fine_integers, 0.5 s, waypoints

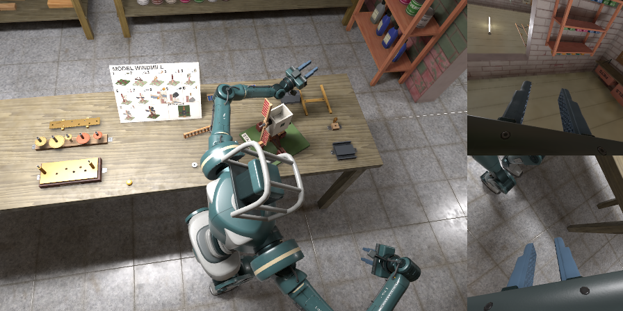R 402 -341 207, 0 44 -90, 59 72 35, 28. L 679 503 293, 94 11 34, -12 99 -1, 40. Base. Camera -251 -284 1472, 27 38 -88, 89 -45 7
40242,-34055,20713,-9168,-27843,-6410,2773,67898,50316,29290,-796,12270,951,3983,0,0,0

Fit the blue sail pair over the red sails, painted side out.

40169,-34035,20736,-9170,-27854,-6415,2773,67836,50321,29329,-794,12263,949,3983,3969,-1322,-9
